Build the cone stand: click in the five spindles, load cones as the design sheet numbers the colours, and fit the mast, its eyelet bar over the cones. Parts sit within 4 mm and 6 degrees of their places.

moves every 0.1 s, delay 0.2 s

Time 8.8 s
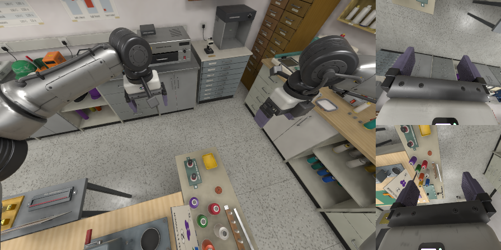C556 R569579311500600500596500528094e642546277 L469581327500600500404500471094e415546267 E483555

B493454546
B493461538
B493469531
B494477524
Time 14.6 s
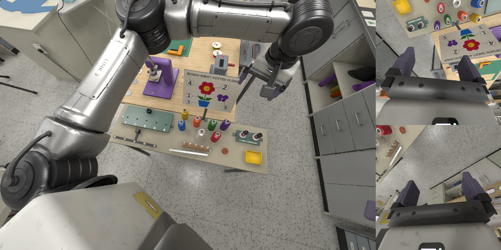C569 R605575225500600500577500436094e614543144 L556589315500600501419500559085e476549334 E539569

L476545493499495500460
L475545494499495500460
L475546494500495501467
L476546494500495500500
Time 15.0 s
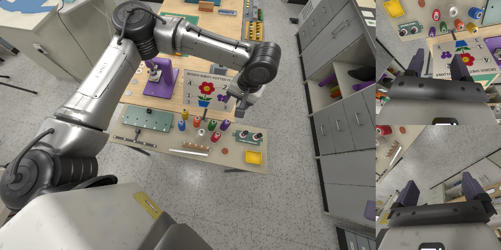C569 R605575225500600500577500436094e614543144 L545609313500600500415500553049e468558339 E539569

L476545493500495500500
L475545493500495500500e484522504
L476545494500495500500e485520503
L475545494500495500500
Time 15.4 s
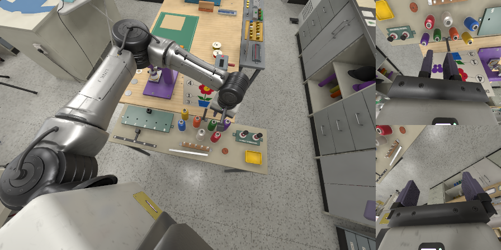C569 R605576225500600500577500436094e614543144 L534629310500600500411500546025e461569342 E539569

L475545493500495500500
L475545494500495500500
L476546494500495500500
L475545494500494500500e485524498
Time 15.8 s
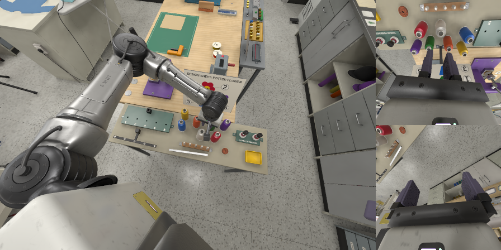C569 R605575225500600500577500436094e614543144 L524649307500600501408500539025e454579342 E539569

L475545493500494500500e486523497
L475545494500495500500e486524496
L476546494500495500500e486526494
L476545494500495500500e486526493
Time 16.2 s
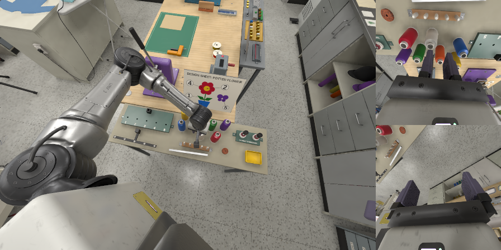C569 R605575225500600500577500436094e614543144 L514666305500600500405500532025e449587341 E539569

L475545493500495500500e486526492
L475545493500495500500e487526491
L478544494500495500500e489524491
L482541495500496500500
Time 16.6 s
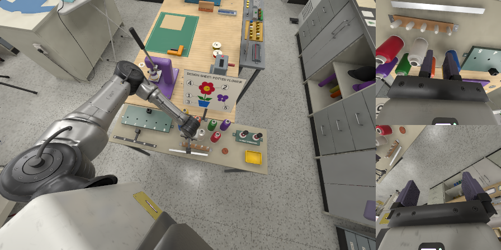C569 R605575225500600500577500436094e614543144 L502688301500600500403500524025e441601337 E539569

L488532497500498500500
L494522499500499500500
L499511500
hold
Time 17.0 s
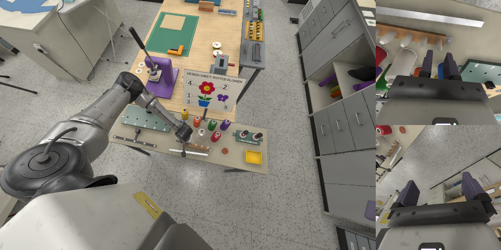C569 R605575225500600500577500436094e614543145 L497702300500600500402500520025e439609334 E539569

L501500500
hold
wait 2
L499505500
L499511499
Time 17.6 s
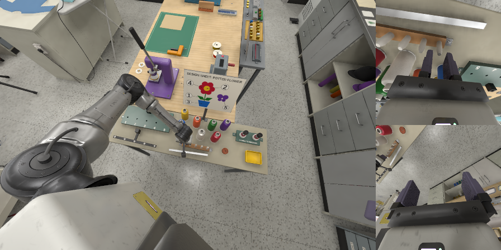C569 R605575225500600500577500436094e614543144 L497703300500600500402500520025e439610334 E539569

L499515498
L499516498
L499514499e504506496
L499511499e504504497
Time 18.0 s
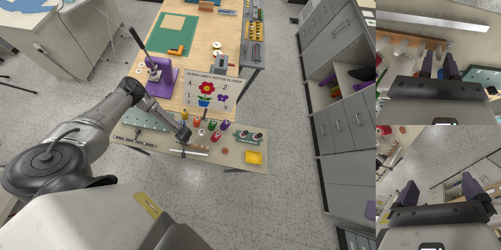C569 R605575225500600500577500436094e614543144 L496709299500600500402500520025e440613332 E539569

L500506500e502502498
Le500501499
L500500500
L501500500500500500475
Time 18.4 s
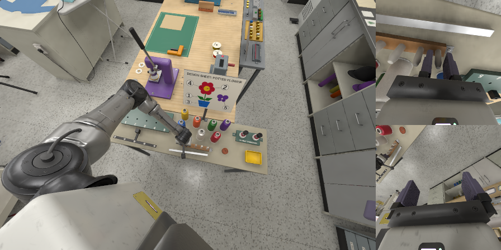C569 R605576225500600500577500436094e614543144 L496713299500600500402500520025e441615331 E539569

hold
L500500500
hold
hold
hold
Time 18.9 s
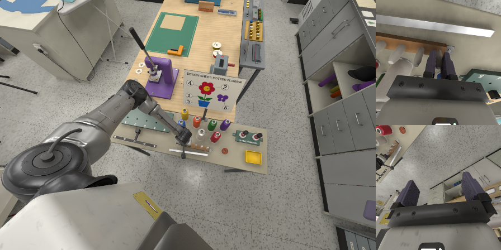C569 R605576225500600500577500436094e614543144 L496713299500600500402500521013e441615331 E539569

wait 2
L500494500
L500486500
L499479501
L495476503
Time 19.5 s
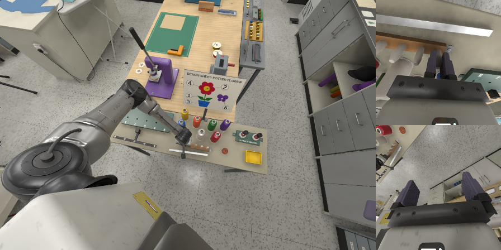C569 R605576225500600500577500436094e614543144 L496710299500600500402500520012e440613331 E539569

L480480509e478482510
L464486517e465479509
L453493522e456479506
L450498524e454480502
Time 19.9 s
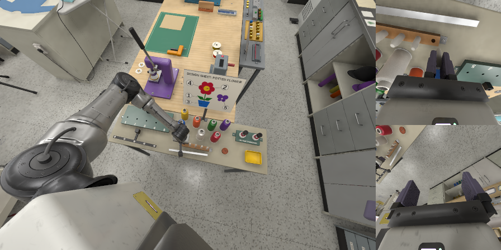C569 R605575225500600500577500436094e614543144 L488701303500600500402500520012e431606335 E539569

L450500523e456481499
L449500523e456481496
L449500524e458480494
L449500524
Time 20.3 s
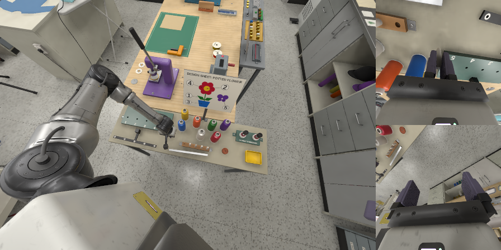C569 R605575225500600500577500436094e614543144 L466700313500600500402500521012e412598335 E539569

L450500524
L450500524e461484486
L450500524
L449500524
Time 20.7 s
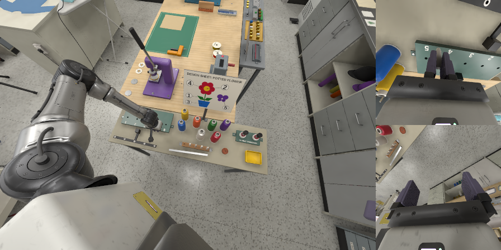C569 R605575225500600500577500436094e614543144 L444700324500600500402500521012e394590330 E539569

L449500524
L450500524
L450500524
L450500524
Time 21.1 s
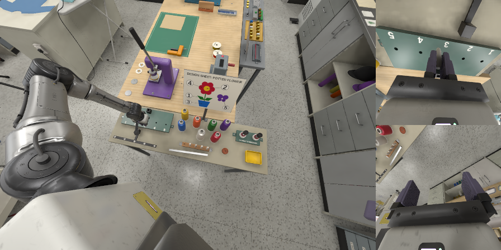C569 R605575225500600500577500436094e614543144 L423700334500600500402500521012e383584325 E539569

L449500524
L450500524
L452501523
L456503521
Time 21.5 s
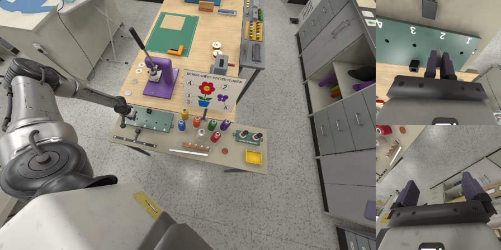C569 R605575225500600500577500436094e614543144 L401700344500600500402500520012e377580320 E539569

L470510515
L485515508
L496512502
hold
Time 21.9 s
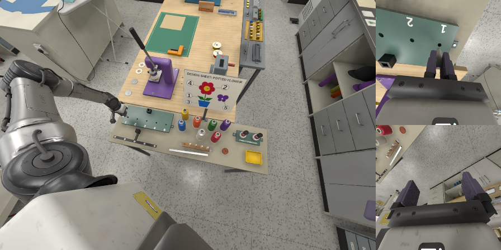C569 R605575225500600500577500436094e614543144 L387704351500600500402500520012e377583321 E539569

hold
L501500500500500499500
hold
hold
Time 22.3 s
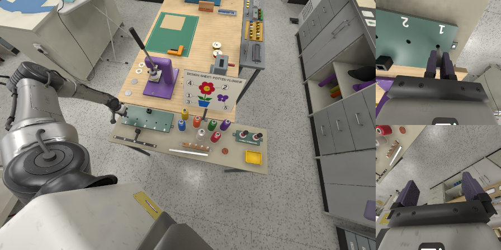C569 R605575225500600500577500436094e614543144 L387705351500600500402500521012e378584321 E539569

hold
L501504500
L501507500
L501508501
L499507501
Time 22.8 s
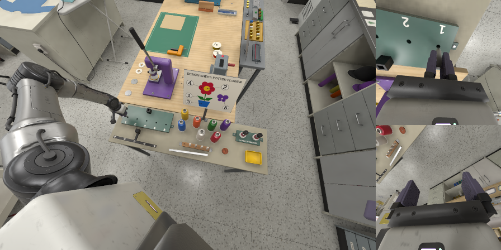C569 R605575225500600500577500436094e614543144 L387706351501600500402501521012e379585321 E539569

L500506501
L501506500
L500506500
L500507500
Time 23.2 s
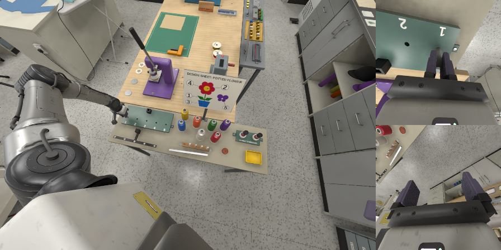C569 R605575225500600500577500436094e614543144 L387709352500600500402500521012e381588322 E539569

L500504500
hold
hold
L501504499
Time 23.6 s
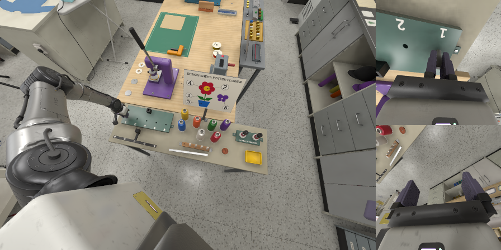C569 R605575225500600500577500436094e614543144 L387711352501600500402501521012e381589322 E539569

L502507498
L503510496
L504512495
L504513495
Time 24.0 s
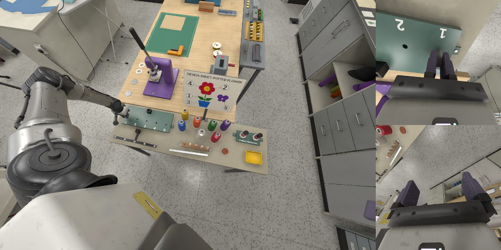C569 R605576225500600500577500436094e614543144 L387712351500600500402500520012e382590322 E539569

hold
hold
L503509496
L502506497
L501502498
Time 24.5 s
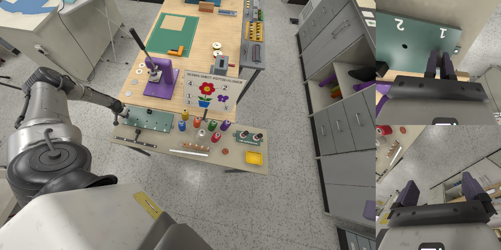C569 R605576225500600500577500436094e614543144 L387712351500600500402500520012e382590322 E539569

L501499499
hold
hold
hold
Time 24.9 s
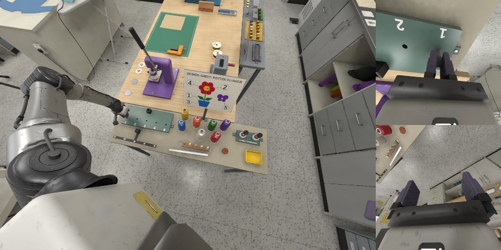C569 R605575225500600500577500436094e614543144 L387712352500600500402500520012e381589322 E539569

L500499499499500500513
hold
L500500499
hold
L501500500500500500500
hold
